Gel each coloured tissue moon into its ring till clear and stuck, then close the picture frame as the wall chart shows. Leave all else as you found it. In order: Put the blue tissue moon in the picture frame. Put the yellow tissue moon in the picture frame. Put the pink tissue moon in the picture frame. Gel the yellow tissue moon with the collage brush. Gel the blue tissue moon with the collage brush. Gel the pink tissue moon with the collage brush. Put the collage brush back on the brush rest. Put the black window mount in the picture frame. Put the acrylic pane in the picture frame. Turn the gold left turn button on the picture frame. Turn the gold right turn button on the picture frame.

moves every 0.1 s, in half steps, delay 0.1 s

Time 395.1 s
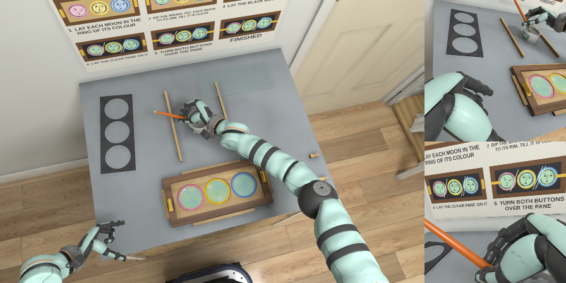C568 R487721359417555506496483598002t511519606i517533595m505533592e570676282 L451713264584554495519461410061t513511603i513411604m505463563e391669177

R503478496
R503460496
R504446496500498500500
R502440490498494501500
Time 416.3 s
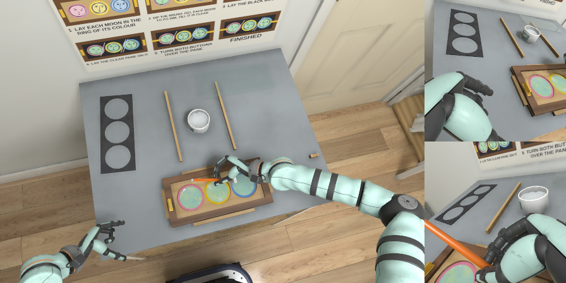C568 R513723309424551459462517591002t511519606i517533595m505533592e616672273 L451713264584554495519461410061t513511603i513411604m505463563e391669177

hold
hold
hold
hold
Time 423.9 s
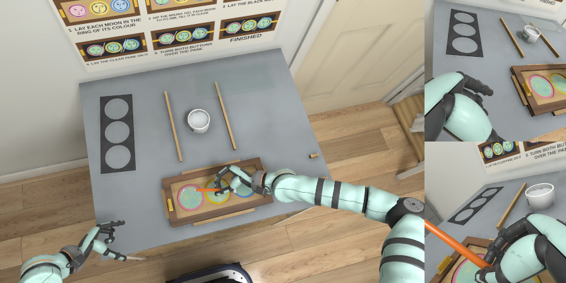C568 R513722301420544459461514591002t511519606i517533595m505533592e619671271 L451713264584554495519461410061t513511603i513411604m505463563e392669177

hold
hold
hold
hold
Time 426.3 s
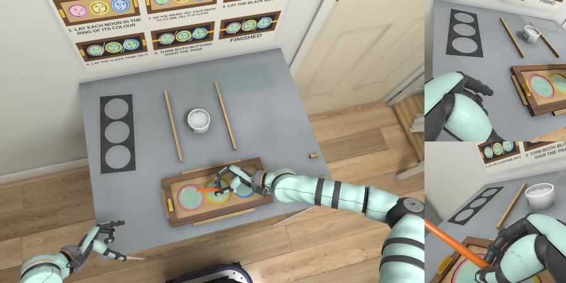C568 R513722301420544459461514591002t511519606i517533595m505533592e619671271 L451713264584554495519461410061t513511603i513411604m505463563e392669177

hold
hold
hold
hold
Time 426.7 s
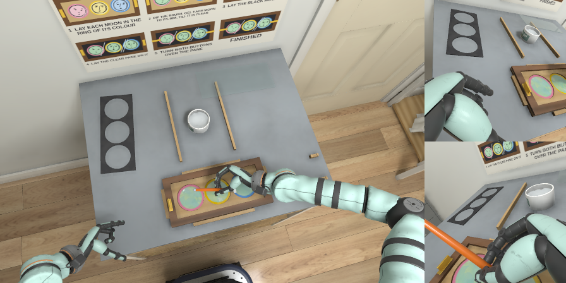C568 R513722301420544459461514591002t511519606i517533595m505533592e619671271 L451713264584554495519461410061t513511603i513411604m505463563e392669177

hold
hold
hold
hold
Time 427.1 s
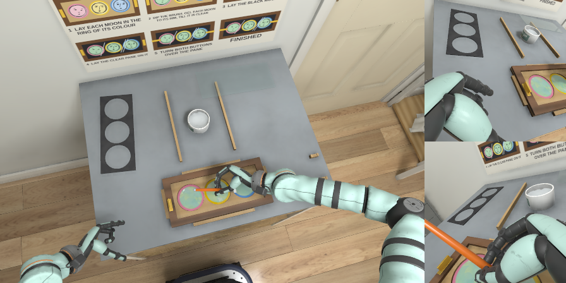C568 R513722301420544459461514591002t511519606i517533595m505533592e619671271 L451713264584554495519461410061t513511603i513411604m505463563e392669177

hold
hold
hold
R523498511
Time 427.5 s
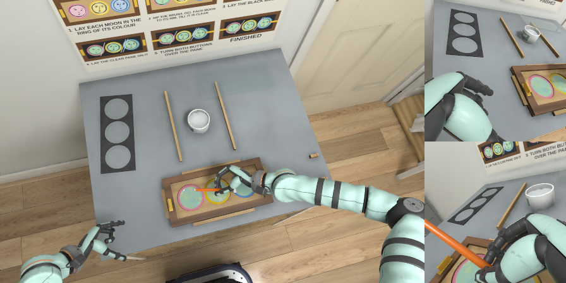C568 R513722301420544459461514591002t511519606i517533595m505533592e619671271 L451713264584554495519461410061t513511603i513411604m505463563e392669177

R546502524
R553506525
R546508522
R536510514
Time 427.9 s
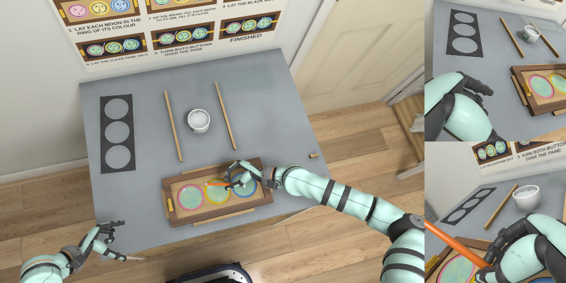C568 R523724306420544459461514591002t511519606i517533595m505533592e624681262 L451713264584554495519461410061t513511603i513411604m505463563e392669177

R525508505
R513506494
R501504484
R491500478
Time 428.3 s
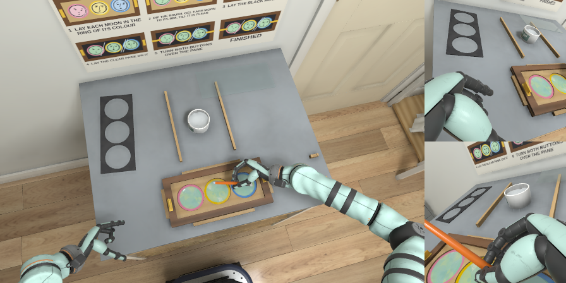C568 R526726306420544459461514591002t511519606i517533595m505533592e625683259 L451713264584554495519461410061t513511603i513411604m505463563e392669177

R487498473
R482498473
R478496478
R474496484
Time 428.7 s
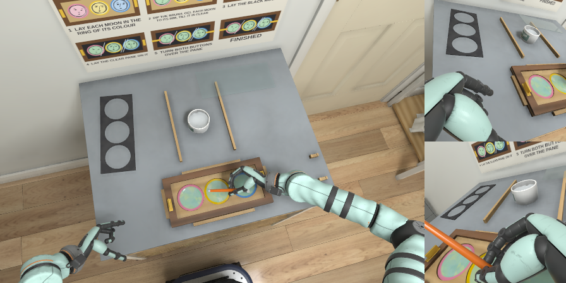C568 R522726301420544459461514591002t511519606i517533595m505533592e625681260 L451713264584554495519461410061t513511603i513411604m505463563e392669177

R471496490
R470498497
R471498501
R478494504e480484528
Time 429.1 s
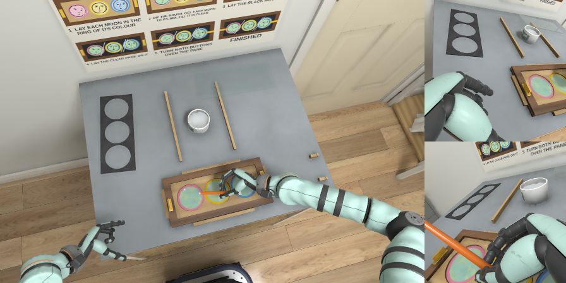C568 R516726300420544459461514591002t511519606i517533595m505533592e622679264 L451713264584554495519461410061t513511603i513411604m505463563e392669177

R485490505e485482523
R493482504e494476519
R499474498e500468518
R503480496e501478511
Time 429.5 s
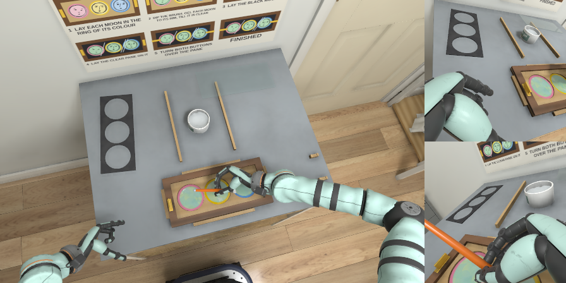C568 R513723301420544459461514591002t511519606i517533595m505533592e619675269 L451713264584554495519461410061t513511603i513411604m505463563e392669177

Re499494503
hold
hold
hold
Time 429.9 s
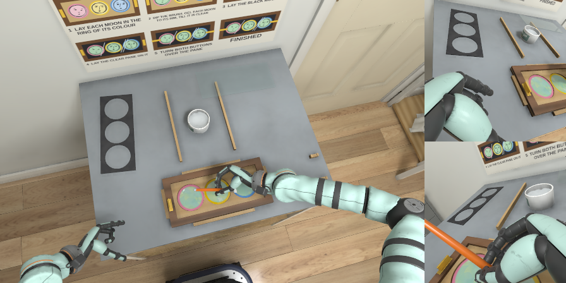C568 R513722301420544459461514591002t511519606i517533595m505533592e619672271 L451713264584554495519461410061t513511603i513411604m505463563e392669177

hold
hold
R479494499
R462494501e450442556
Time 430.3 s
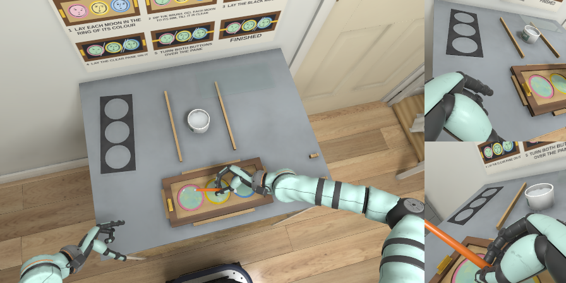C568 R511722301420544459461514591002t511519606i517533595m505533592e617669273 L451713264584554495519461410061t513511603i513411604m505463563e392669177

R466504503e451460545
R476514505e470500515
R489512501e493534490
R504510500
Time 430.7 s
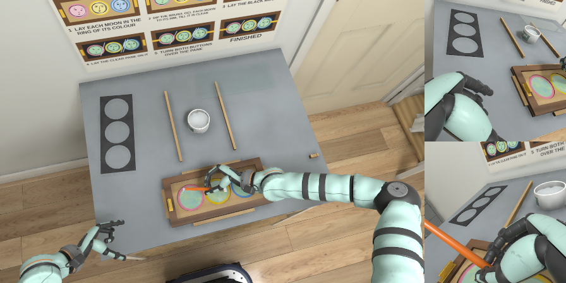C568 R505724302420544459461514591002t511519606i517533595m505533592e611668278 L451714264584554495519461410061t513511603i513411604m505463563e392669177

R504506491e499506498
R500502482e481460525
R494500479e474454529
R488498475
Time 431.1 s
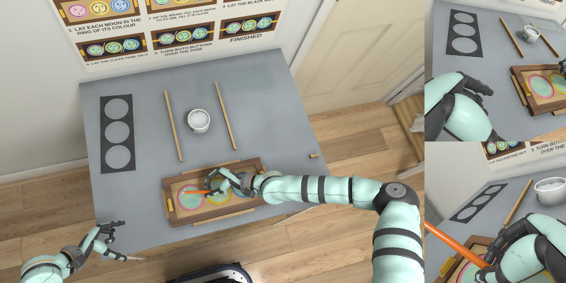C568 R505726299420544459461514591002t511519606i517533595m505533592e608664280 L451713264584554495519461410061t513511603i513411604m505463563e392669177

R481498476
R478498478
R476496483
R472496489
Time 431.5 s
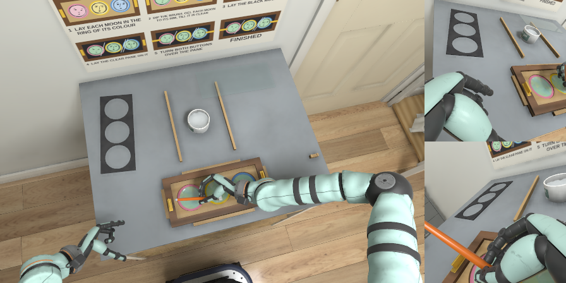C568 R500726295420544459461514591002t511519606i517533595m505533592e602660284 L451713264584554495519461410061t513511603i513411604m505463563e392669177

R471496496
R471498501
R478494504
R486490507
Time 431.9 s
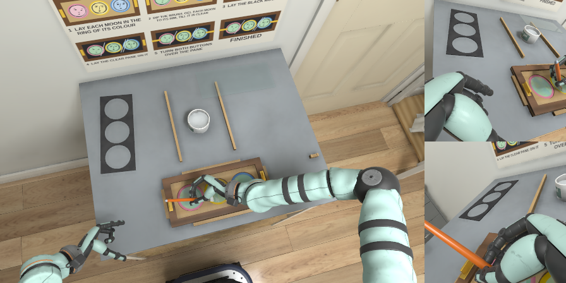C568 R494726295420544459461514591002t511519606i517533595m505533592e595659286 L451714264584554495519461410061t513511603i513411604m505463563e392669177

R495482503
R501474502
R509484513
R512500525
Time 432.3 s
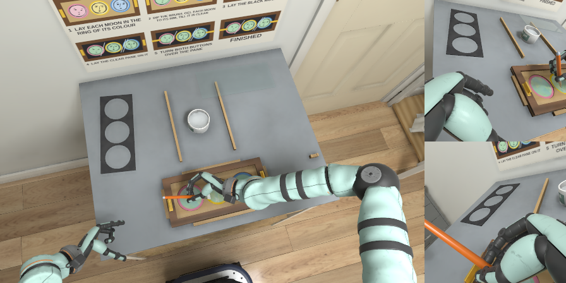C568 R493722297420544459461514591002t511519606i517533595m505533592e595657287 L451713264584554495519461410061t513511603i513411604m505463563e392669177

R511510521
R505514511
R495510498
R485504492
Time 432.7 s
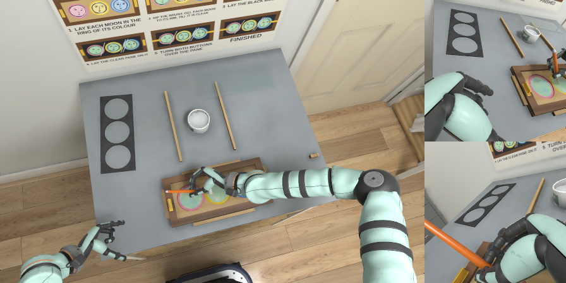C568 R494725300420544459461514591002t511519606i517533595m505533592e598662285 L451713264584554495519461410061t513511603i513411604m505463563e392669177

R483496493
R487492495
R495482498
R501474497
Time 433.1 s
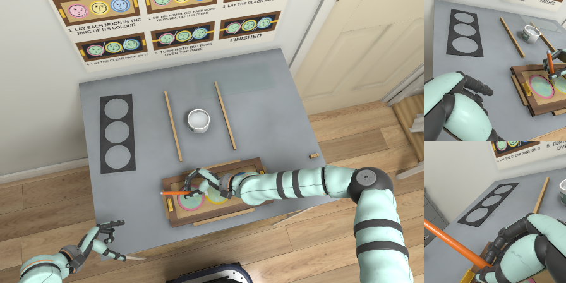C568 R491725300420544459461514591002t511519606i517533595m505533592e594661286 L451714264584554495519461410061t513511603i513411604m505463563e392669177

R503482496
hold
R502496499
hold
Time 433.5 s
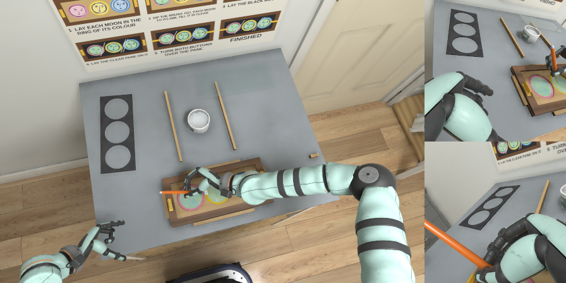C568 R491722299420544459461514591002t511519606i517533595m505533592e593658287 L451713264584554495519461410061t513511603i513411604m505463563e392669177

hold
hold
hold
hold
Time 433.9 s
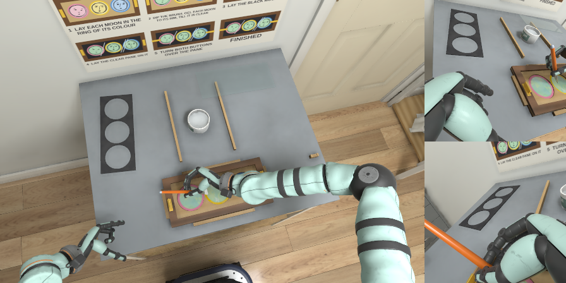C568 R491722300420544459461514591002t511519606i517533595m505533592e593658287 L451713264584554495519461410061t513511603i513411604m505463563e392669177

R487492487
R471492477
R469504482
R475514495502500499500
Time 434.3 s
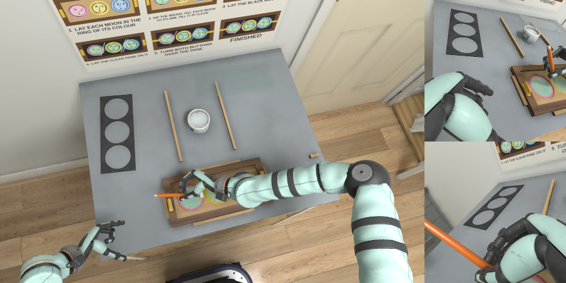C568 R486722297420544459461514591002t511519606i517533595m505533592e587656288 L451713264584554495519461410061t513511603i513411604m505463563e392669177

R492514502
R507512501
R506506495
R499502485
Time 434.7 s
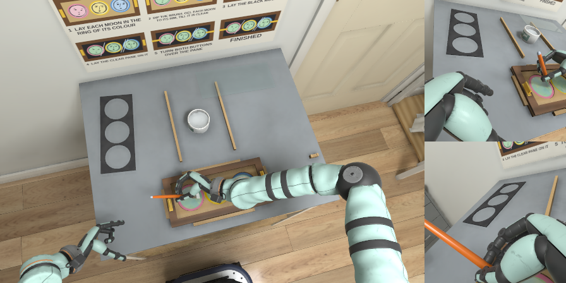C568 R485725297420545459461514591002t511519606i517533595m505533592e586659288 L451713264584554495519461410061t513511603i513411604m505463563e392669177

R492500475
R488498472
R482496473
R479496479
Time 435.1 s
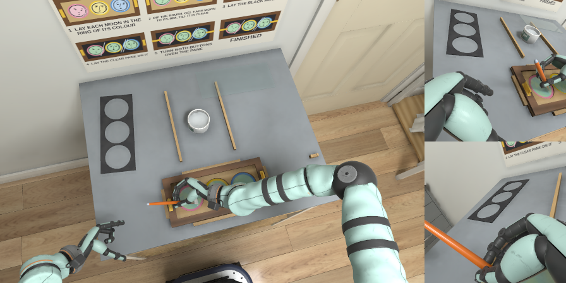C568 R482726291420545459461514591002t511519606i517533595m505533592e582658288 L451713264584554495519461410061t513511603i513411604m505463563e392669177

R475496486
R473498491
R473498495
R473496500
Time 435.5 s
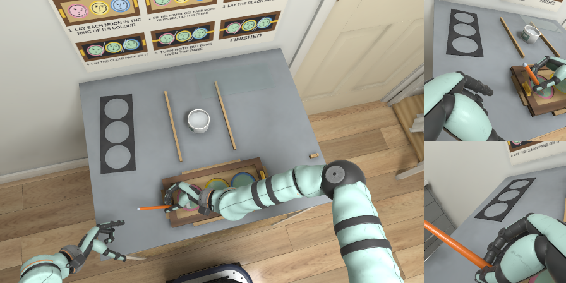C568 R476726289421545459461514591002t511519606i517533595m505533592e575658288 L451713264584554495519461410061t513511603i513411604m505463563e392669177

R478494504
R485490505
R496480504
R503474501
